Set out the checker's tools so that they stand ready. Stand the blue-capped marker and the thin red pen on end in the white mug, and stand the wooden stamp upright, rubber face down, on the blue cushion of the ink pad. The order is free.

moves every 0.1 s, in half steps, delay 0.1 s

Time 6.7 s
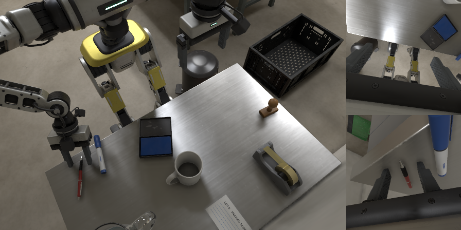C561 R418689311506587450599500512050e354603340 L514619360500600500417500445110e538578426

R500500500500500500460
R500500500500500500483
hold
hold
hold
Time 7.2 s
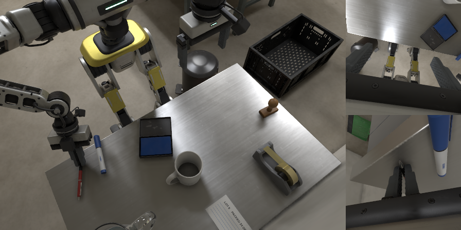C561 R419689311506587450599500513008e354603340 L514619360500600500417500445110e538578426

R500492500
R503480500501502499500
R507462502504504493500
R516444502509508489500
R521434502515514483500
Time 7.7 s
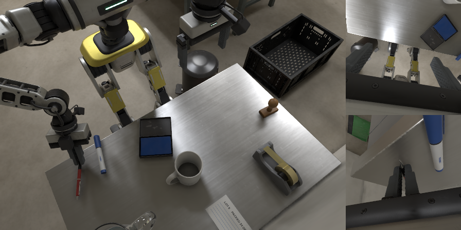C561 R420681312509588453599495509008e351602343 L514619360500600500417500445110e538578426

R530434502519518479500
R538436503521518475500
R544438503521518475500
R547440503521520475500
R552440503521520475500
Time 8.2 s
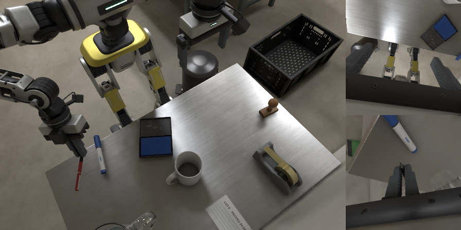C561 R429665312520592466597476492008e350597346 L514619360500600500417500445110e538578426

R559442502521518475500
R562446502520518478500
R565450502519518477500
R568450499521518475500
R571452499521518475500
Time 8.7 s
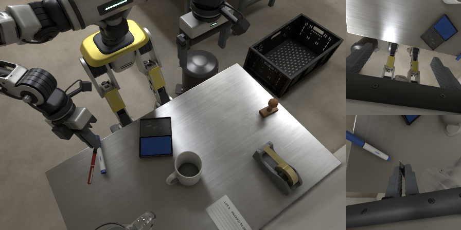C561 R447649313537591480584458467008e358589343 L514619360500600500417500445110e538578426

R571456499521518475500
R572460501521520475500
R572462501521520475500
R574466499519518474500e534498484
R572470498519518474500e533502483
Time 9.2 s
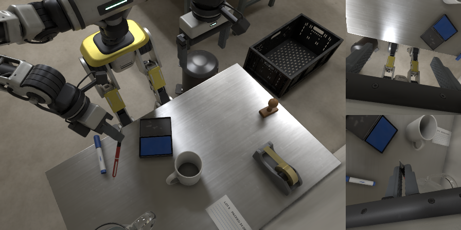C561 R467639313554583489566450444008e368585340 L514619360500600500417500445110e538577426

R569476498521518475500
R568478499521520475500
R568480499521520475500
R565482499518518475500
R559488499519518477500
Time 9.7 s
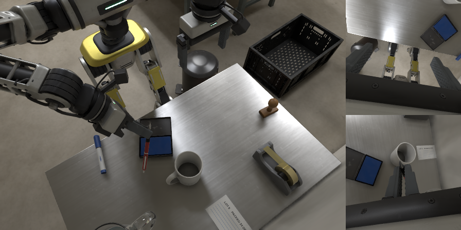C561 R485633312570571492543450425008e378585336 L514619360500600500417500445110e538577426

R555492497521518475500
R552496497521520475500
R547498497521520475500
R540500498521518475500
R537506498519518477500
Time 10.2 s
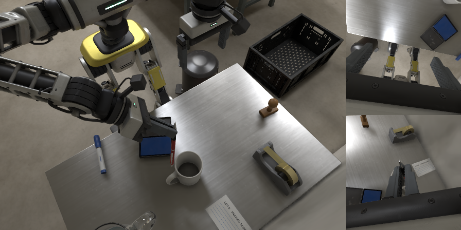C561 R499632312583555491517459410008e385586334 L514619360500600500417500445110e538577426

R528510498515514481500
R521512499509510486500
R511510500504506493500
hold
R500500500
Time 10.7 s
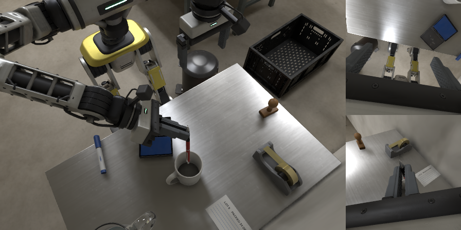C561 R504634311587547488506466406008e389586334 L514619360500600500417500445110e538577426

hold
hold
R500510500
R501528499
R501554499
R501580499
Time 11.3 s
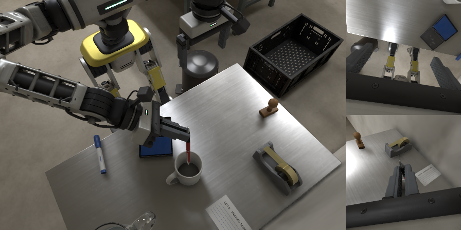C561 R504638311587547488506466406008e390588333 L514619360500600500417500445110e538577426

R500590500
R499584501
R499566501
R499548499
R501530499
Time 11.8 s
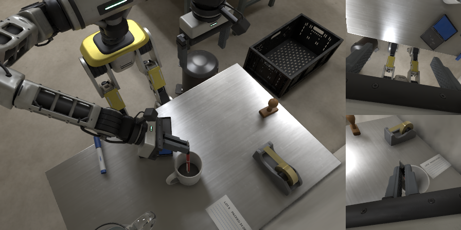C561 R504659311587547488506466406008e396595329 L514619360500600500417500445110e538577426

R500518500
hold
R500502500500500500516
hold
hold
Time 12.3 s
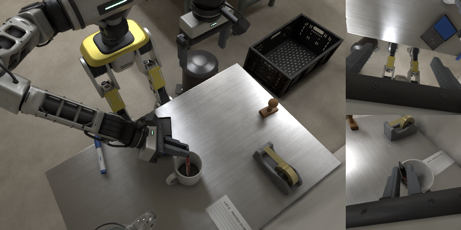C561 R504662311587547488506465406024e396597329 L514619360500600500417500445110e538577426

hold
R484490504
R470482506499498501500
R454474510493492507500
R446476515490486512500
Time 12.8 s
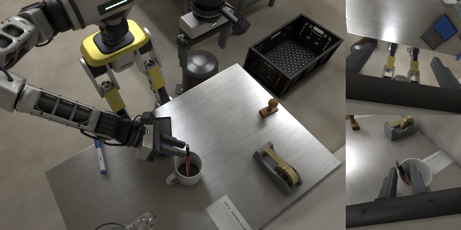C561 R500660312587548488507465407024e390594330 L514619360500600500417500445110e538577426

R446482518485480517500
R447490517482476519500
R450494517481474521500
R447496520480476522500
R446498521478476521500e463492516
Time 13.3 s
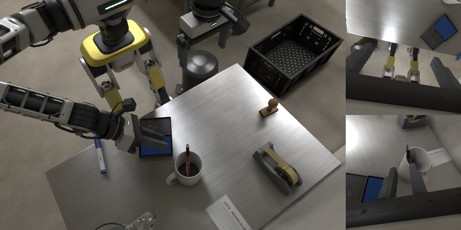C561 R484656317578562497534453419024e374597332 L514619359500600500417500445110e538577426

R446502521481476521504e466490516
R446506521481476521500e466494516
R443508521481476521505e466496516
R443510521481474521500
R443510521481474521506
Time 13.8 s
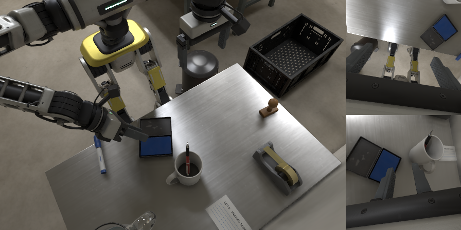C561 R469657323566575501560448439033e364595337 L514619360500600500417500445110e538577426

R443514521481476521500
R443514521481476521506
R444516520481476521500
R446516518480476522505
R446518518481476523500
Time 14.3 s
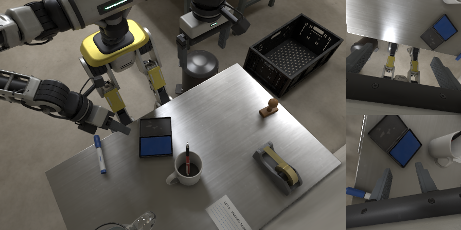C561 R453661328550586499581453465050e356596341 L514619360500600500417500445110e538577426

R447518517481476521505
R450520514481476521500
R453522514481476521500
R456522514481476521500
R457522510481476521500
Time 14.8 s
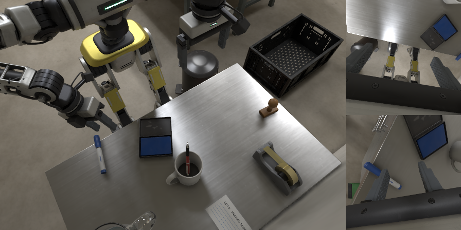C561 R441666332535593493593464490055e351597344 L514619360500600500417500445110e538577426

R460522507480476522500
R464524506480476522500
R470526503481476521500
R473526501481476521500e513496493
R479530498481476521500
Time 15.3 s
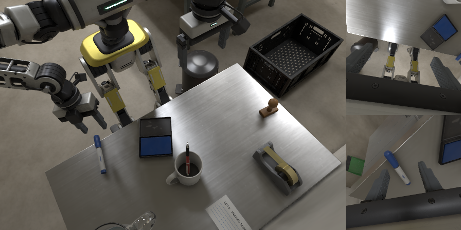C561 R431672334520596481597483516055e352596344 L514619360500600500417500445110e538577426

R483530497482478519500
R490528495485482514500
R493524496490488510500
R497512497494494505500
R500504497
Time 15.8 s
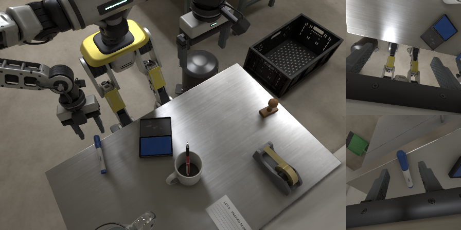C561 R428679333511595471594499534055e358594341 L514619360500600500417500445110e538577426

hold
R500500500
R500502500
R502512496
R503526492
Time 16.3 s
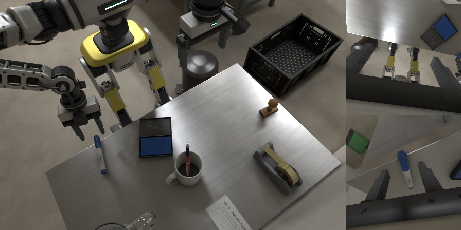C561 R428681332511595471594500534055e359594340 L514619360500600500417500445110e538577426

R503536489
R503540489
R502532490
R503518494
R500508497
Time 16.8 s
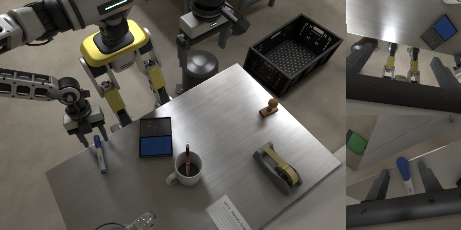C561 R429689329511595471594500534055e364596337 L514619360500600500417500445110e538577426

R501502499
R500500500
hold
R500500500500500500460
R500500500500500500460
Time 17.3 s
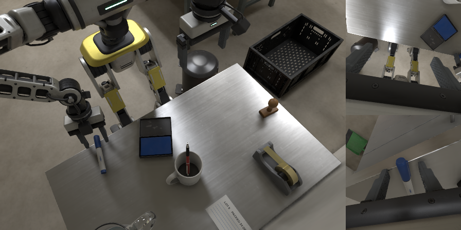C561 R429689329511595471594500534022e364597336 L514619360500600500417500445110e538577426

R500500500500500500463
hold
R500498500
R501488499500502500500
R503474500503504497500
R508456500507508493500
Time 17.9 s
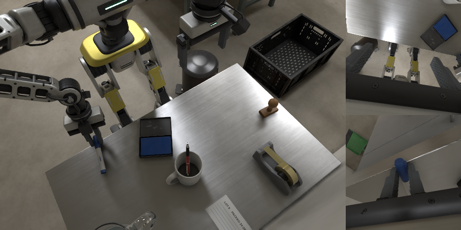C561 R429687329511595471594500533019e362596338 L514619360500600500417500445110e538577426

R513444499513514488500
R519442496517522484500
R521444496520526481500
R526446495520526481500
R530448494520524481500
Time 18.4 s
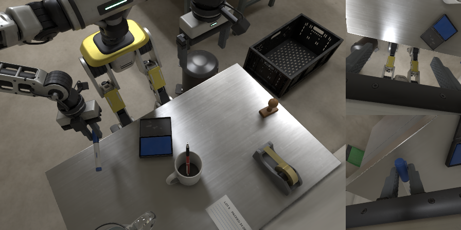C561 R434671329521596483597481512019e355594343 L514619360500600500417500445110e538577426

R533450491522524479500
R536450488522526479500
R539452488522526479500
R541452488520526481500
R543454487520526481500
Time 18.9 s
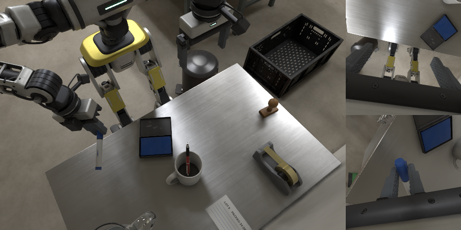C561 R444658326536593496592464483019e355593343 L514619360500600500417500445110e538577426

R544456486519526479500e510500493
R546458484520526478500
R547460483522526479500
R550460483522526479500
R550462483519526479500
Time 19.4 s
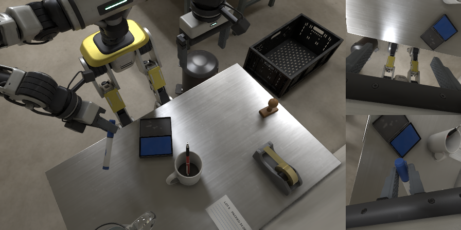C561 R457646322553585503576454454019e359592341 L514619360500600500417500445110e538577426

R549466482519526479500
R550468480520524478500
R551470482522524479500
R551472482520526481500
R550474480519526479500
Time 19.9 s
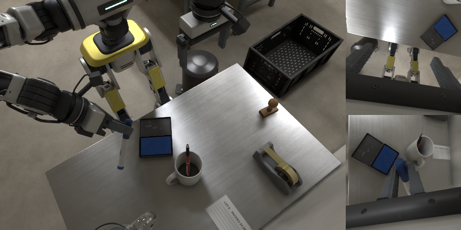C561 R471638317568573503554454429019e365590339 L514619360500600500417500445110e538577426

R547476480520526478500
R547480480522526479500
R547482480522526479500
R546484482519526479500
R543486481519526479500
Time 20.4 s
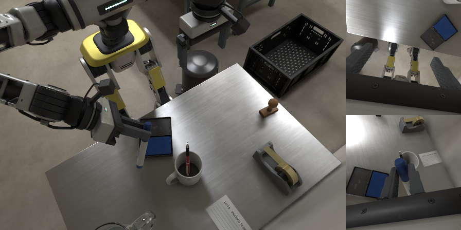C561 R482633312580560499528461413019e371590336 L514619360500600500417500445110e538577426

R540490481522526479500
R537492481522526479500
R535496481520526481500
R532496484520526481500
R530498485519526479500
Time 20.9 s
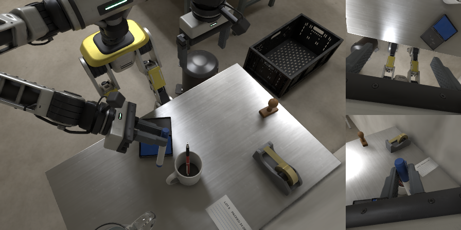C561 R493631307588546489500476403019e378588335 L514619360500600500417500445110e538577426

R526500487519526479500
R524504488520526481500
R522508488520524481500
R516512491515518486500
R510512493509512492500
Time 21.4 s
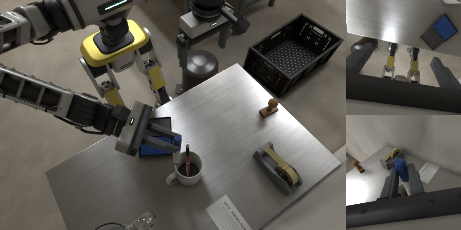C561 R500632303591532474474498404019e385586334 L514619360500600500417500445110e538577426

R506508497
hold
hold
hold
R500512500
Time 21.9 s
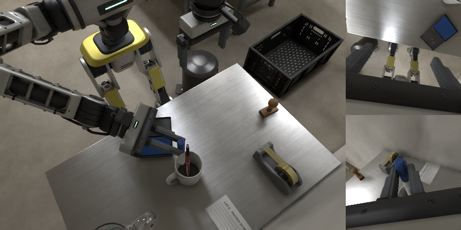C561 R500633303591531473471500404019e387586334 L514619360500600500417500445110e538577426

R500530500
R500552500
R501568501
R501576501
R500574500
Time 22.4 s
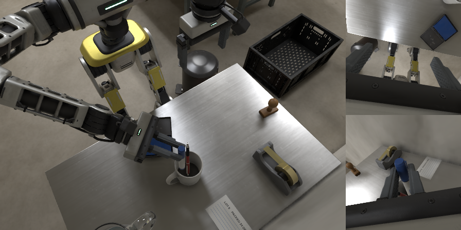C561 R501648303591531473471500404019e389595330 L514619360500600500417500445110e538577426

R500562500e512546483
R500550500e517522492
R500536500e523502498
R500526500e521498499
R500516500e517496500
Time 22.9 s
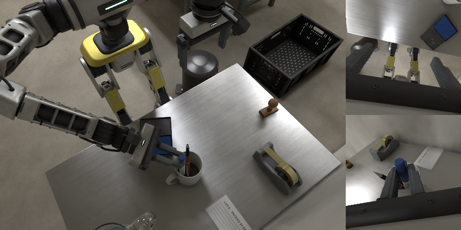C561 R501660303591531473471500404019e393600328 L514619360500600500417500445110e538577426

R500512500e511498500
Re506498500
R500502500500500500512
hold
hold
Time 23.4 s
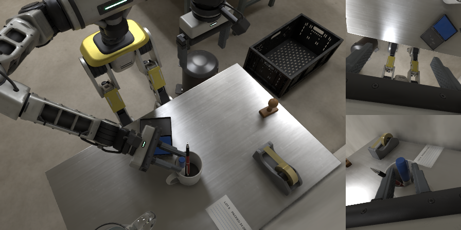C561 R501662303591531473471500404031e394600328 L514619360500600500417500445110e538577426

hold
hold
hold
R490492501 L513510502496500498496
R477484502e463502502 L531522504492500494487
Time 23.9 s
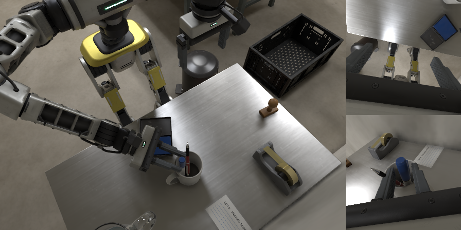C561 R499661303591531473471500404031e393600328 L516621360501600498417500445097e539578427

R462476503e445498505 L556538510485500490500
R449470501e436492511 L572550512479500487493
R446466496e433494514 L580554518479500487500
R445468491e430500516 L583554521479500487492
R447472487e433508516 L584554519482500487500
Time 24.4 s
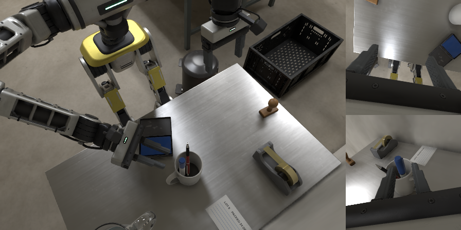C561 R487653302591531473471500404031e377599331 L534633363512598482417500445082e550584442

R450474484e432516518 L583554518482500487493
R452476482e437524518 L583554518482500487500
R454478480e440532518 L582556517481500488495
R458478482 L582558511479500487500
R461482482 L579562505479500487500
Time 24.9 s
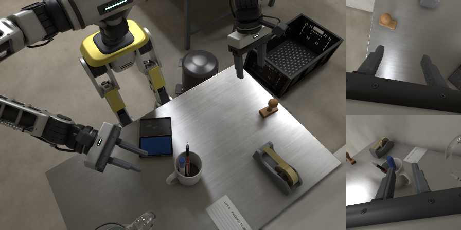C561 R473646297591531473471500404031e360605336 L558650368524590463416500445070e558596457

R465486483 L572564498478500485500
R472490485 L564564489478500485500
R483492491 L546552484485500490500
R493496496 L529536487490500493500
L513518490
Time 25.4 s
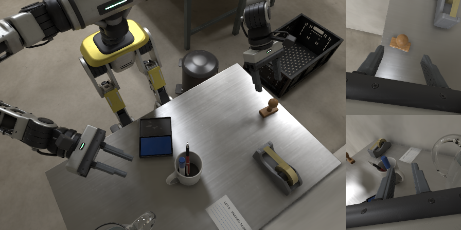C561 R468644295591531473471500404031e354610338 L571663365532581451416500445070e561605463

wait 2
R500500500
L500502497
L506512492
L510526485
L518542475e501506469
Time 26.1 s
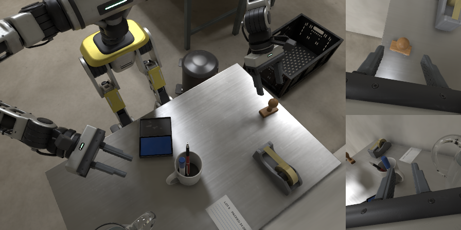C561 R468644295591531473471500404031e354611338 L572665364532581451416500445070e562607460

L522552468e500508459
L519548471
L515538478
L509524486
L506514492
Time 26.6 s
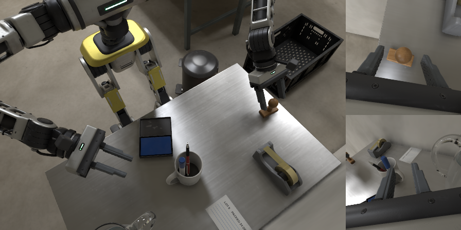C561 R468644295591531473471500404031e354611338 L577677357532581451416500445070e561609452

hold
hold
hold
L500500500500498500460
L500500500500498500460
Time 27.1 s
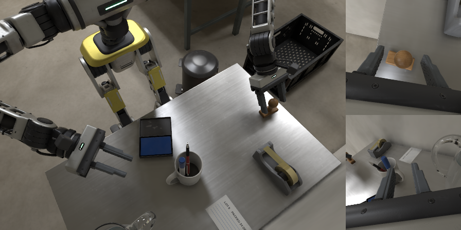C561 R468644295591531473471500404031e354611338 L577678356532581451417500445055e561610451

L500500500500500500460
L500500500500500500469
hold
hold
L496494498500502500500
L489482497500504500500
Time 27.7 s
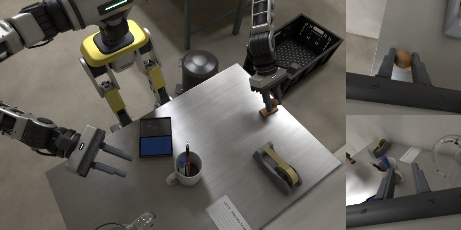C561 R468644295591531473471500404031e354611338 L577678356532581451417500445030e561609451

L469470491500506500500
L444460481500510500500
L423460474500512500500
L412466471500514500500
L405476469500512500500e487476460
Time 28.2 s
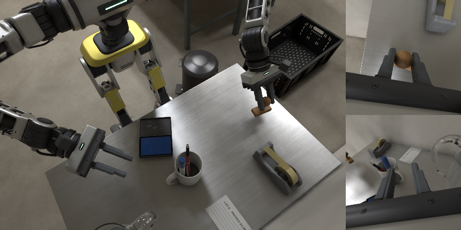C561 R468644295591531473471500404031e354611338 L561668351528581448412500453030e560605447

L403480467500510500500e484476454
L403486467500510500500e480480447
L401490467500512500500e479484446
L402490466499510501500e475486441
L401492467499510501500e471488440
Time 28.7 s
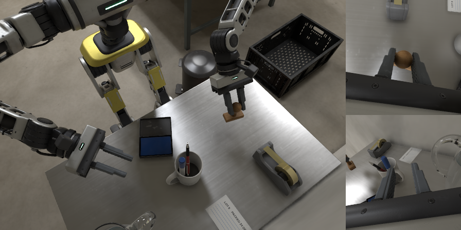C561 R468644295591531473471500404031e354610338 L537665343523581446408500461030e555600433

L402494469500510500500e465490437
L402496469500510500500e459488437
L403496467500510500500e457492436
L403496467500510500500
L401500467501510501500
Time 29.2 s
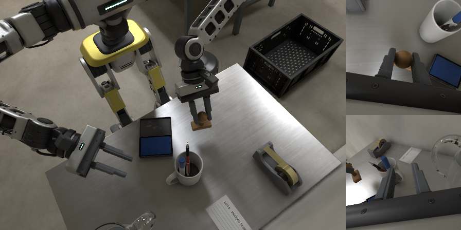C561 R468644295591531473471500404031e354610338 L511663334518581444405500469030e544598416

L401502467499510501500
L402506469499512501500
L405510469500514500500
L420512474500514500500
L441514481500510500500
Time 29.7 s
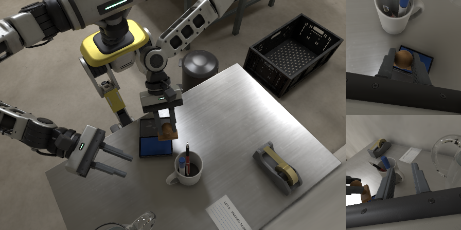C561 R468644295591531473471500404031e354610338 L483665325511581443402500481030e529600402

L468510489499506501500
L487504495
hold
hold
L501506501
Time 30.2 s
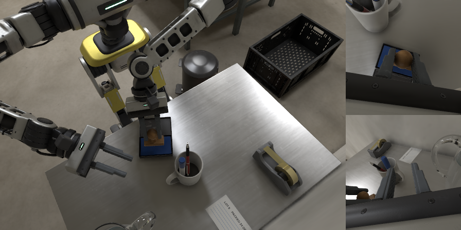C561 R468644295591531473471500404031e354611338 L479667323509581442401499483030e527601399

L501514501
L501522501
L500524500
L500522500
L500518500
